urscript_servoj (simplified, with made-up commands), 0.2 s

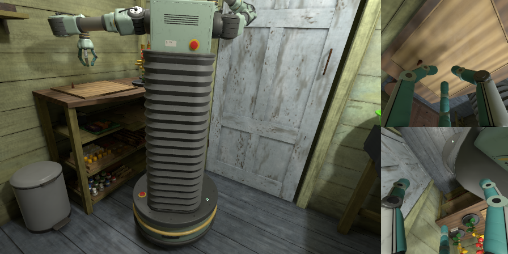R joints 103 27 -49 140 -98 139 161, 238 -138 1171, 0 0 -100, 0 100 0, 142, tips 0 -82 147, 71 41 147, -71 41 147. L joints 128 103 -119 98 -138 122 -83, 282 626 960, 0 0 -100, 79 -62 1, 33, tips 0 24 147, 21 -12 146, -22 -12 147. Torso joints 382. Base. Camera -1017 -82 1117, 92 1 -39, 4 -100 6
right: servoj([1.7966, 0.4776, -0.8549, 2.4350, -1.7077, 2.4215, 2.8131])
right: rq_move(0)
right: set_thumb([0.000, -0.082, 0.147])
right: set_index([0.071, 0.041, 0.147])
right: set_middle([-0.071, 0.041, 0.147])
left: servoj([2.2283, 1.7938, -2.0823, 1.7062, -2.4159, 2.1240, -1.4536])
left: rq_move(195)
left: set_thumb([0.000, 0.024, 0.147])
left: set_index([0.021, -0.012, 0.146])
left: set_middle([-0.022, -0.012, 0.147])
set_torso([0.382])
set_base([0.000, 0.000, 0.0000])

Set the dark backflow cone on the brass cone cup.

right: servoj([1.7965, 0.4784, -0.8561, 2.4345, -1.7087, 2.4216, 2.8114])
left: servoj([2.1853, 1.8743, -2.1109, 1.5892, -2.3972, 1.9832, -1.5566])
left: set_index([0.021, -0.013, 0.146])
set_base([0.000, 0.000, 0.0003])
